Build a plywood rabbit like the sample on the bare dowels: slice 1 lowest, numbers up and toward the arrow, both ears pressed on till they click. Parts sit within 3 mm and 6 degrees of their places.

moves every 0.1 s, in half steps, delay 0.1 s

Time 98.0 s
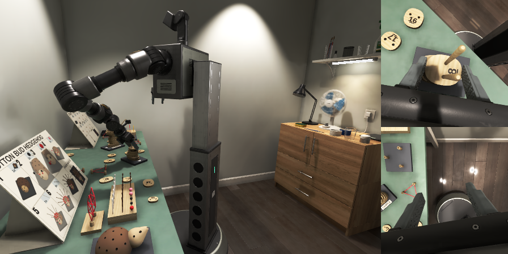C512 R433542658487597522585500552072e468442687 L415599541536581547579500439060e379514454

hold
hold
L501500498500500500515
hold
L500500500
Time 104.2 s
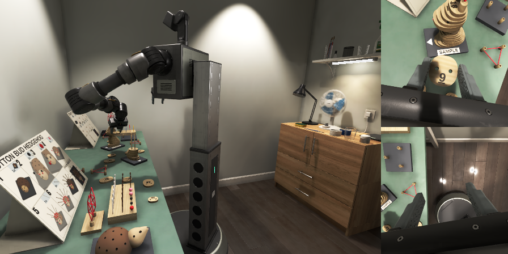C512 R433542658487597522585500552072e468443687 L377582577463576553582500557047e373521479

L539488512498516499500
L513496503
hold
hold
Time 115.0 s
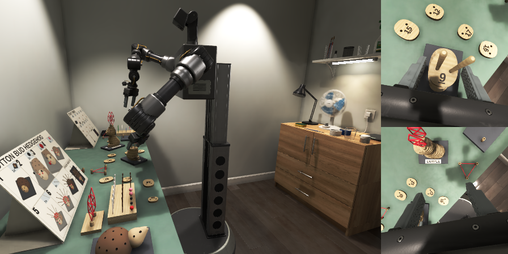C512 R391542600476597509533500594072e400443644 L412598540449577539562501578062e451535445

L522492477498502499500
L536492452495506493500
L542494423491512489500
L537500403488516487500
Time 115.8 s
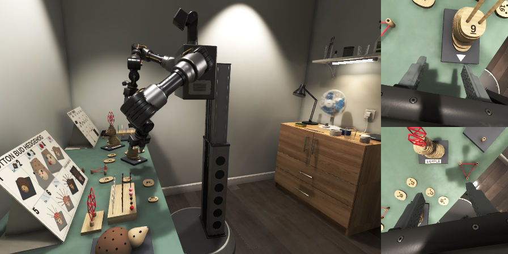C512 R391541600476597509534500594072e400443644 L423598514465586536573501568062e455522426

L506528390480522483500
L502530392482522485500
L498534394482520485500
L495534407483516489500
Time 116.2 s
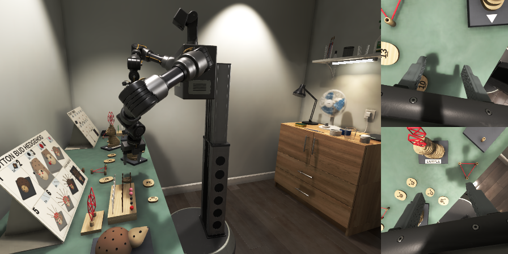C512 R391542600476597509534500594072e400443644 L424604491480594529583501555062e457512417

L497532432488510493500
L498522459493506496500
L499510483
hold
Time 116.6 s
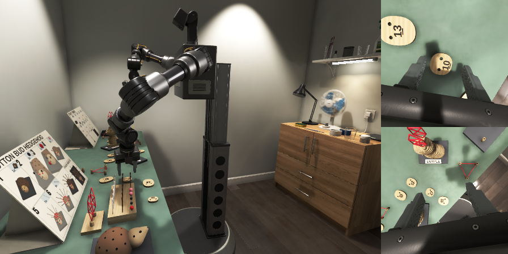C512 R391542600476597509533500594072e400443644 L423610476489597521588500548062e459510415

hold
hold
hold
L499522502500498500500
L499542502500496500500
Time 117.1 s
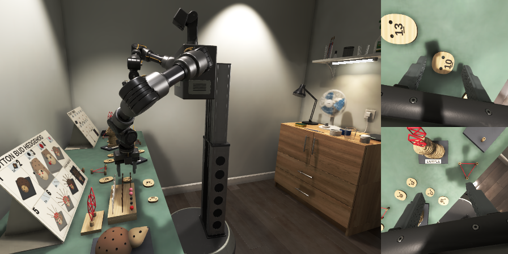C512 R391542600476597509534500594072e400443644 L423611476489597521588500548062e459510415

L500542500
L497526500502498501470
L500512500
L502504501499500502500
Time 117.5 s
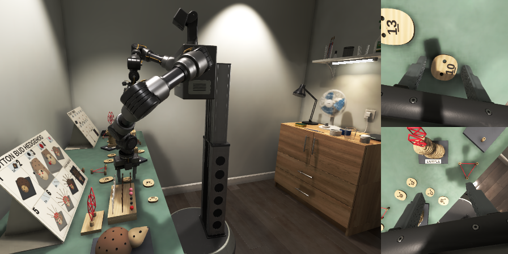C512 R391542600476597509534500594072e400443644 L423618476488597521587500549062e459515418

hold
L500500500
hold
L499496502500502500490
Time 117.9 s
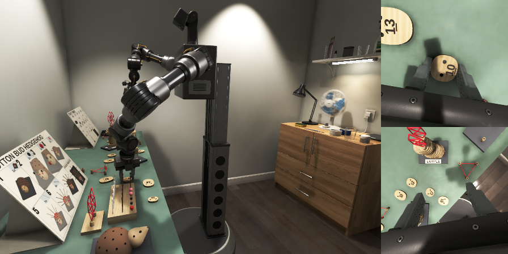C512 R391542600476597509534500594072e400443644 L423618476488597521587500549043e459515418

L498478509500504500490
L493456523500510500500
L490436546500526500500
L485422568500542500500e436454530
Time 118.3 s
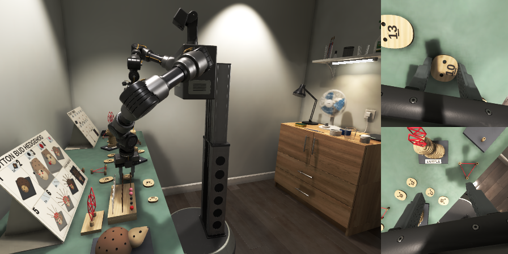C512 R391541600476597509534500594072e400443644 L423614478488597521589501546043e457513418

L481420581498552499500
L482422587500558497500
L483426588501562498500
L482426590500566500500
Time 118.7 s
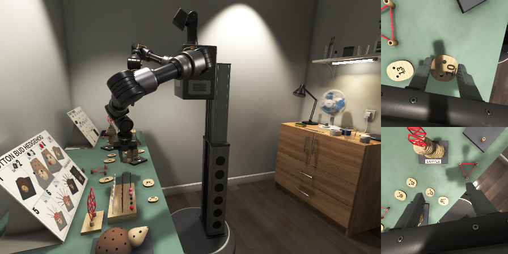C512 R391542600476597509534500594072e400443644 L419598494496597524599501513043e443504426

L482430590500564500500
L482430592498564499500
L482434592498558499500
L484440591500552500500
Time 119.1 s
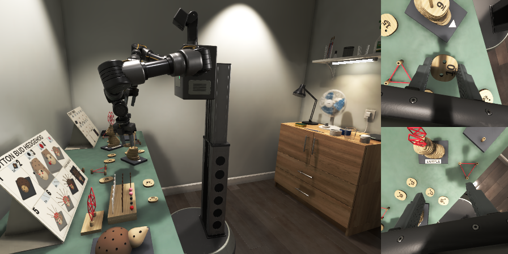C512 R391541600476597509534500594072e400443644 L415583513508597523594501466043e428493443

L488456576500540500500
L492472559500526500500
L498488530501512498500
hold
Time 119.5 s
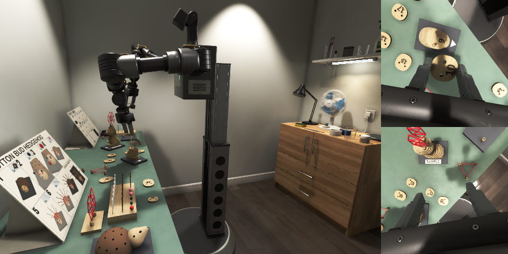C512 R391542600476597509534500594072e400443644 L413573529514597519580500440043e420485461

hold
hold
L505504528500500503500
L510506553
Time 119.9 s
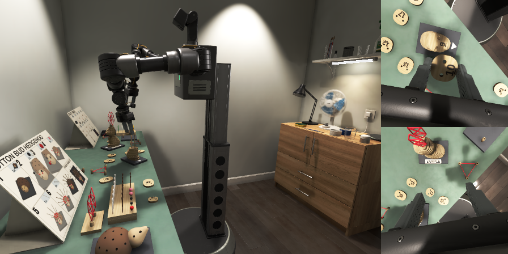C512 R391542600476597509533500594072e400443644 L413573530515597519579500438043e419485462

L512508552
L507510532
L504510514502500501500
L500510503
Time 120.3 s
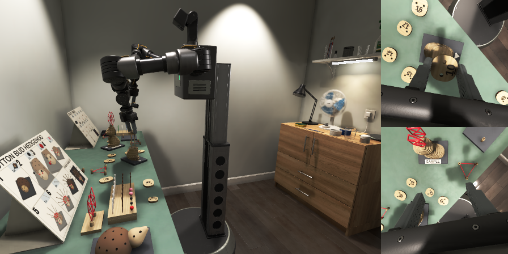C512 R391542601476597509534500594072e400443644 L415574539514597519579501438043e418487470

L500516497
L501524498
L500544500
L500566500
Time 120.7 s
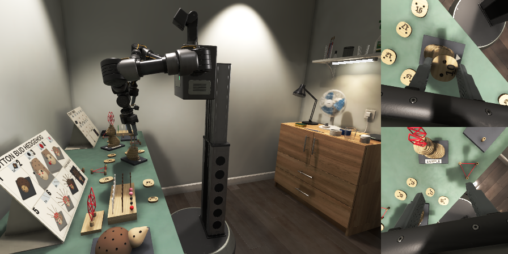C512 R391541600476597509534500594072e400443644 L415578540514597520579502438043e418490470

L498576499
L498574499
L500558500
L500534500
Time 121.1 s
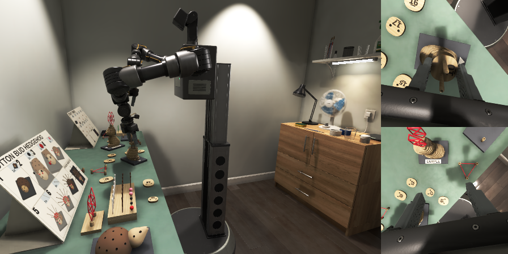C512 R391542600476597509534500594072e400443644 L415593540514597520579501438043e420499473

L500514500
L500504500
hold
hold
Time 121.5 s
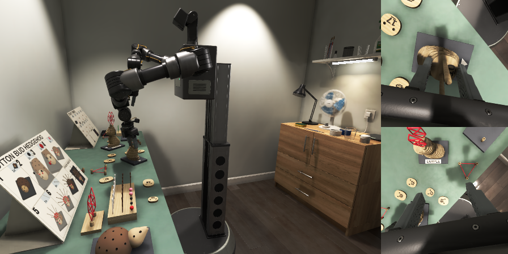C512 R391542600476597509533500594072e400443644 L415597540514597520579501438043e421502474

L500502500500500500515
hold
hold
hold
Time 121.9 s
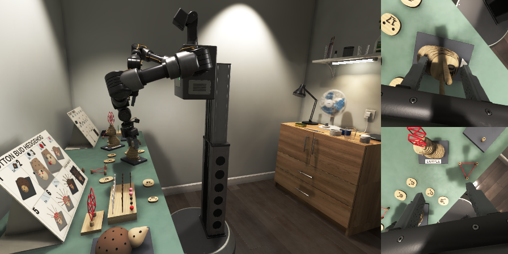C512 R391542600476597509534500594072e400443644 L415597540514597519578501438058e421502474

R499506510 L498488493
R497518526 L494470482500498500500
R484538544500502503500 L490450463500492500500
R464560558502504504500 L491434440500484500500
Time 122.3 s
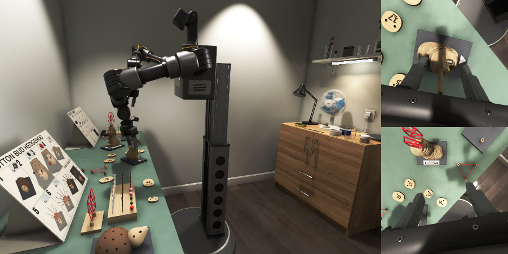C512 R390544604476597509534500594072e401444647 L414593537513597520579502439058e420500472

R449576561502504507480 L495428422501478498500
R440582556504504508500 L500428413500474497500
R438580549504504508500e504580535 L504432412500472497500
R434582547502506510500e505582531 L506432409500470500500
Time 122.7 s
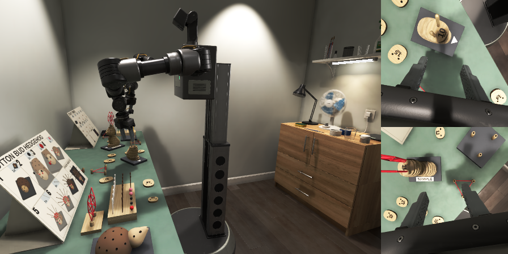C512 R379560616472595512536499593052e401458657 L413578521510597522588501453058e423491454

R434582547502506510500e507584529 L509434408500470500500
R433582546504506511500e506576518 L512436408500470497500
R430582543504506511500 L512438408500468497500e554448414
R428582539504506511500 L513440407498468499500
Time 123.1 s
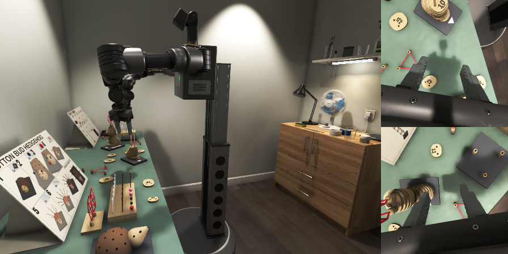C512 R366578626467593516541499591052e403475662 L415564501505597524597501474058e432481434

R426580535502506510500 L515440408500470497500
R426582532502506510500 L515440405500470497500
R426580526502504510500 L516442406500472500500
R425582521502504510500 L517444405500474500500
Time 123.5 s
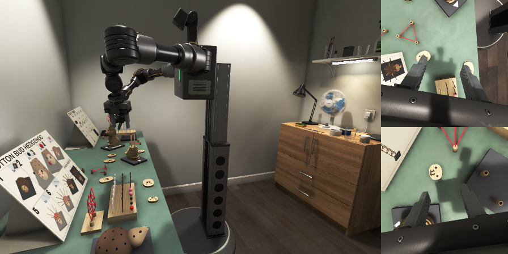C512 R350595634463591520545499589052e402487658 L418552482500597524600500497058e446472416

R431574510502504510500 L517450415500478497500
R445554493 L511462434500484497500
R465530486 L508478460498492499500
R482512490 L504490483
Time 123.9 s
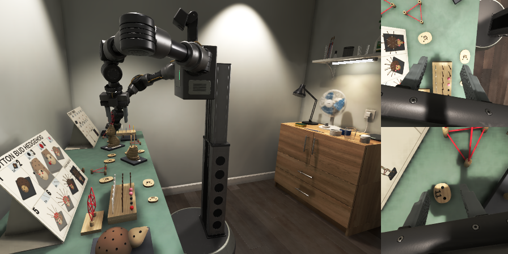C512 R337609636459589522547499588052e400500647 L421542465497597524599500511058e462466405

L501496498500500500500
hold
hold
R500500497
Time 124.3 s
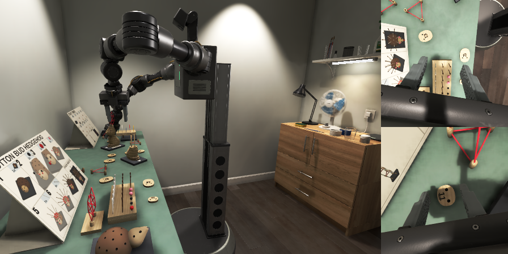C512 R336610635459589522547500588052e399502645 L421541465497597524599500512058e464465404

L500502497
hold
hold
L500500500
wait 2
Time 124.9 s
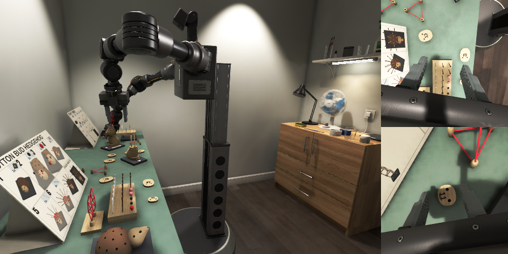C512 R336610635459589522547500588052e399502645 L421542464497597524599500511058e464466404

R500522500502502501500
R502542501
R502542501
R499526502499500502472
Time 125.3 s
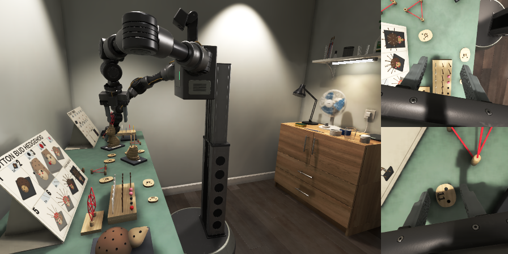C512 R336615635459588523548500588052e400506642 L421542464497597524599500511058e464466404

R500514500
hold
hold
hold
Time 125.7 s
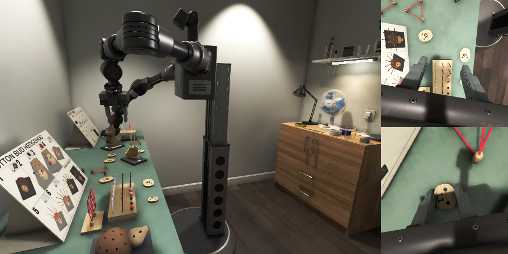C512 R336618635458588522548500588035e400509641 L421542464497597524599500511058e464466404

hold
R500496500500500500490
R504470501500498500500
R508438499500492500500
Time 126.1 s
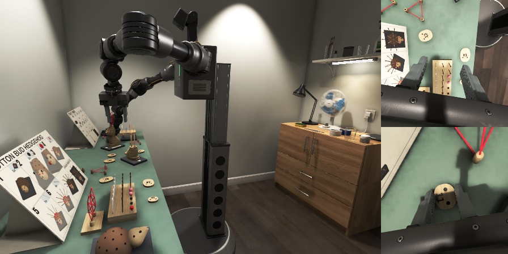C512 R336617635458588522547500588035e400509641 L421542464497597524599500511058e464466404

R521406491500478500500
R535390480500462500500e516412592
R550386466500448500500e530414598
R563394453498442499500
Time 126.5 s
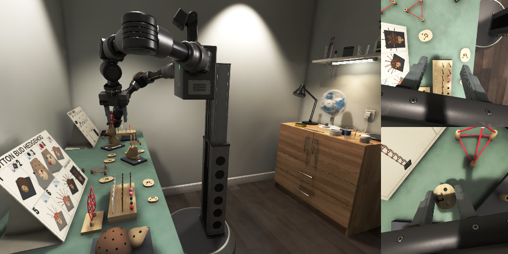C512 R342597632454588514529500596035e401494655 L421542464497597524599500511058e464466404

R573406441500438497500
R582418430501434498500
R588432423500434500500
R592444418498434499500e531484541
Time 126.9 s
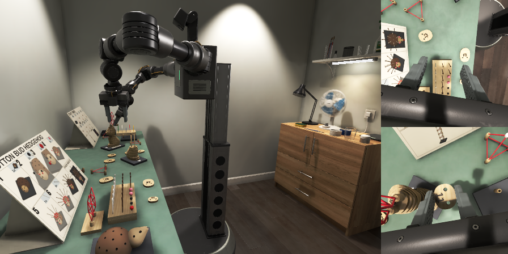C512 R357578619453588493485499599035e408480670 L421542464497597524599500511058e464466404

R596454414498434499500
R599462411498436499500
R597470409500440500500
R598476405501446498500
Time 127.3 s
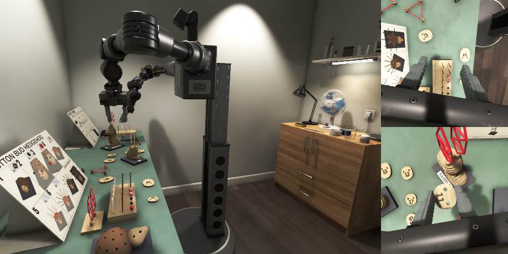C512 R377569601461588473442500582035e413477676 L421542464497597524599500511058e464466404

R596484401500458497500e457496446
R592490400498472499500e445500420
R588498399500484500500e432502382
R581504398e423502346
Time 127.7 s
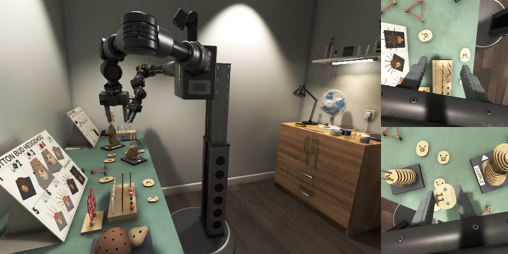C512 R397566581470588463423500564035e404477665 L421542464497597524599500511058e464466404

R572514393e430504313
R559522390e449506300
R533526402e472512341
R509526427e490516400
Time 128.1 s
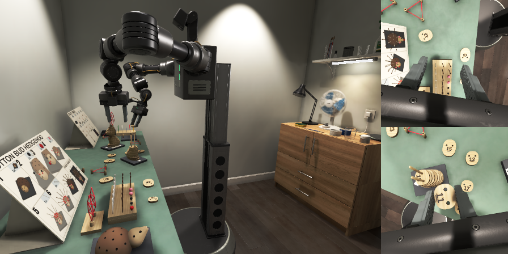C512 R411569558470588463422500562035e391478629 L421542464497597524599500511058e464466404

R498516462e499514457
R498506490e499506489
Re499500502
hold
